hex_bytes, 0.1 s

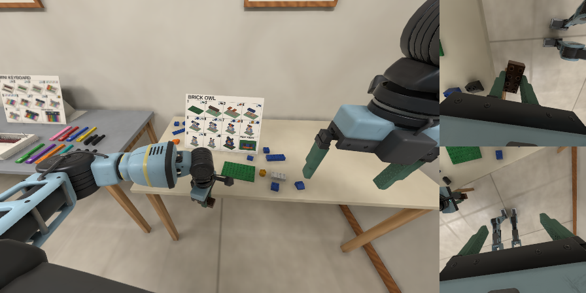R 223 209 164, 0 100 0, 98 0 -19, 110. L -52 525 295, 1 100 0, -34 1 -94, 30. Base. Camera 569, 0 65 76, 100 0 0

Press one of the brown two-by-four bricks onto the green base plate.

800800800800800800000800800800800800800CF88A075981B
